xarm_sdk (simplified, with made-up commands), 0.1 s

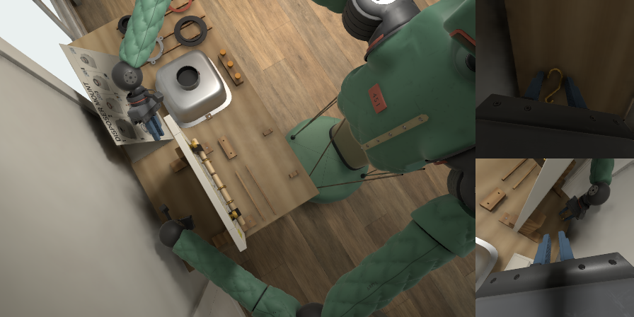R 723 -293 255, 4 76 -65, 55 53 65, 17. L 815 -12 13, -2 -14 -99, -99 13 0, 42. Base. Camera 586 43 1261, -6 -15 -99, -90 44 -1
right.set_servo_cartesian([722.7, -292.6, 254.9, 134.8, -23.2, 155.5])
right.set_gripper_position(128)
left.set_servo_cartesian([814.7, -11.7, 13.4, 179.7, -8.2, -97.3])
left.set_gripper_position(327)
base.move(0.0, 0.0, 0.0)

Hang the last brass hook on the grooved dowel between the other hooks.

right.set_servo_cartesian([722.9, -292.5, 254.7, 134.8, -23.2, 155.5])
left.set_servo_cartesian([814.8, -11.0, 12.8, 179.7, -8.2, -97.2])
left.set_gripper_position(18)
